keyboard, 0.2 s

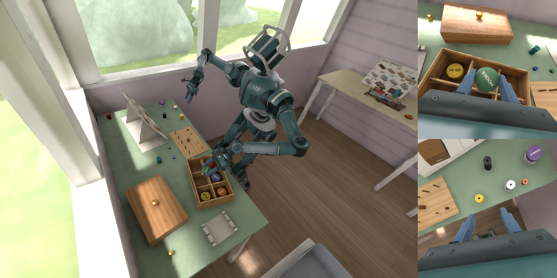R -101 796 1220, -34 93 -13, -35 0 94, 56. L 51 827 603, -70 67 -26, -35 -1 94, 50. Base. Camera 949, 5 70 71, 100 -8 0

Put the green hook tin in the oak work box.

L> a27 f1 w35 e1 x10
